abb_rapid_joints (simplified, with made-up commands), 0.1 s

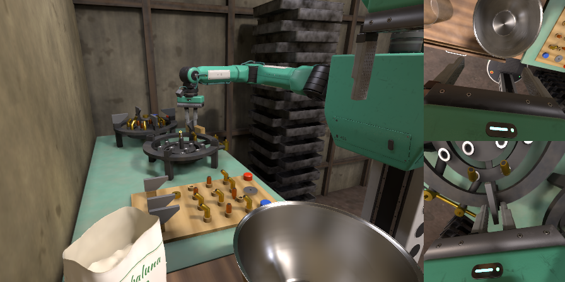R joints 117 85 -116 100 -87 91 -38, 489 -570 147, 0 0 -100, 80 -60 0, 24. L joints 137 51 -112 104 122 -98 50, 507 276 377, 0 0 -100, 0 -100 0, 110. Torso joints 571. Base. Camera 828 445 420, -38 -87 -32, -92 40 0
T_ROB_R: MoveAbsJ [117.5,84.7,-115.8,100.3,-87.3,90.9,-38.2], v10, fine, tool0;
T_ROB_R: g_MoveTo 23.6;
T_ROB_L: MoveAbsJ [137.3,50.6,-112.3,104.5,121.6,-98.2,50.4], v10, fine, tool0;
T_ROB_L: g_MoveTo 110.0;
Set_torso [571.5];
Set_base [0.0,0.0,0.0];

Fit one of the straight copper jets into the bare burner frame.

T_ROB_R: MoveAbsJ [118.8,84.0,-113.6,100.6,-86.2,94.3,-37.2], v150, fine, tool0;
